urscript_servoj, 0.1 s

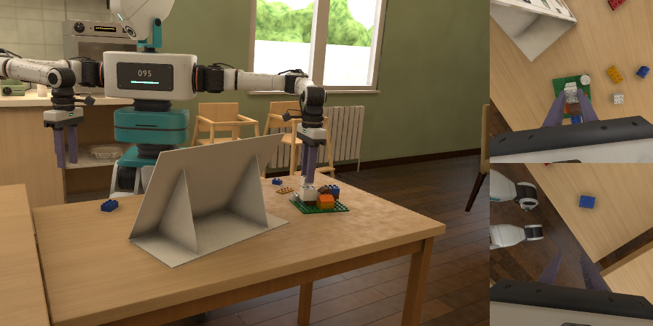R joints 98 46 -99 114 -86 85 -10, 411 -181 127, 0 0 -100, 97 -22 0, 46. L joints 89 90 -93 88 -90 87 -75, 371 579 101, 0 0 -100, -96 -28 0, 30. Torso joints 275. Base. Camera 1671 393 482, -97 -1 -26, -2 100 4
servoj([1.7118, 0.8024, -1.7208, 1.9900, -1.4991, 1.4868, -0.1692]) # right
rq_move(163) # right
servoj([1.5550, 1.5636, -1.6161, 1.5348, -1.5650, 1.5098, -1.3135]) # left
rq_move(194) # left
set_torso([0.275])
set_base([0.000, 0.000, 0.0000])

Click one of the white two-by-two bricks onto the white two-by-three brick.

servoj([1.5450, 1.5626, -1.6221, 1.5333, -1.5686, 1.4911, -1.3134]) # left
rq_move(214) # left
set_base([0.000, 0.000, 0.0001])
